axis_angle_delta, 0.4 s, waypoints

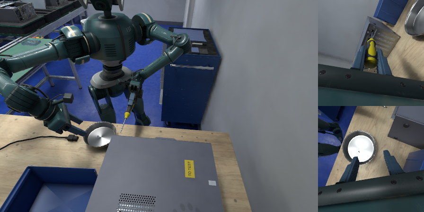R 436 -375 1083, 9 50 -86, 98 -18 0, 57. L 425 -150 1052, 71 -70 -7, -16 -7 -98, 24. Camera 927 -429 1576, -54 50 -68, 65 76 4

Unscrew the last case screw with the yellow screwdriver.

right position: 0.0 0.0 0.0; rotation: -0.21 0.16 -0.97 0.6
left position: 0.7 -0.5 -0.1; rotation: -0.59 -0.40 0.70 5.8; gripper: 0.0
